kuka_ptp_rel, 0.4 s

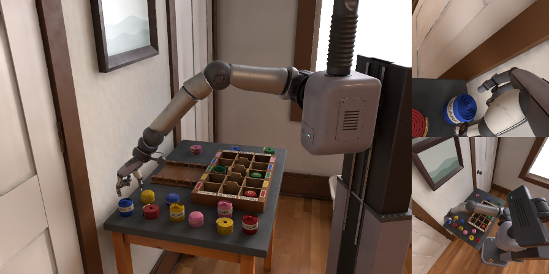R joints 106 2 -7 65 -105 19 92, 649 -172 91, 0 0 -100, 96 29 1, 37, tips 13 5 105, 13 73 105, 5 36 62, -9 34 55. Torso joints 765. Base. Camera 524 887 679, -12 -93 -36, -99 13 -2

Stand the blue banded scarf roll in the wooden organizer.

PTP_REL {A1 -3.07, A2 -0.77, A3 -3.32, A4 -5.99, A5 -2.43, A6 3.86, A7 4.23}
GRIP(36.2)
